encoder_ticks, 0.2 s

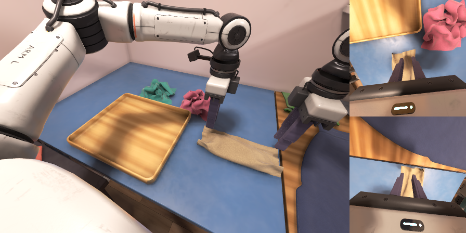R joints 103 19 -95 76 104 -91 -41, 522 -74 70, -1 4 -100, -99 -12 1, 29. L joints 111 27 -106 87 110 -85 -27, 498 124 67, -1 -1 -100, 99 12 -1, 28. Torso joints 201. Base. Head 32 42. Camera 141 44 397, 63 39 -67, 53 -85 0
3218,2266,971,2910,3228,1014,1585,29,3316,2356,837,3035,3300,1084,1742,28,201,0,0,2048,2412,2526

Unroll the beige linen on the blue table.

3217,2224,962,2865,3213,1005,1581,29,3308,2335,838,3002,3295,1080,1731,28,201,0,0,2048,2414,2526
